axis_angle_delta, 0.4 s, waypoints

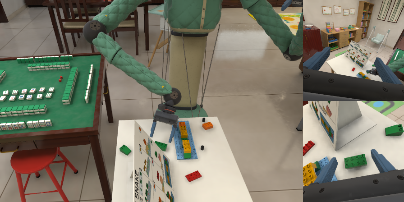R 842 -158 51, 74 -22 -64, -28 -96 0, 84. L 658 346 603, 78 -61 -15, -63 -77 -11, 110. Camera 1581 -134 852, -78 -7 -62, -9 100 0

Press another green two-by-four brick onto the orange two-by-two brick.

right position: 1.0 -0.1 -3.8; rotation: 0.05 -0.49 0.87 0.6; gripper: 7.6
left position: 0.0 0.0 0.0; rotation: 0.98 -0.12 0.18 0.1
